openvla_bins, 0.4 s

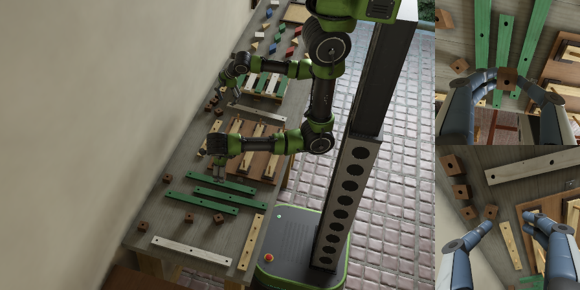R 47 -210 2039, 1 72 69, 87 33 -36, 50, tips 0 -35 146, 12 33 146, -12 33 146. L 15 117 1701, 0 74 68, 25 -65 72, 25, tips 0 20 144, 12 -22 146, -12 -22 146. Base. Camera 2231, 0 -71 -70

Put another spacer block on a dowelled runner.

95 103 176 130 137 139 102 128 128 128 128 128 128 128 128 128 198 97 160 126 133 134 22 128 128 128 128 128 128 128 128 128 128 128 128
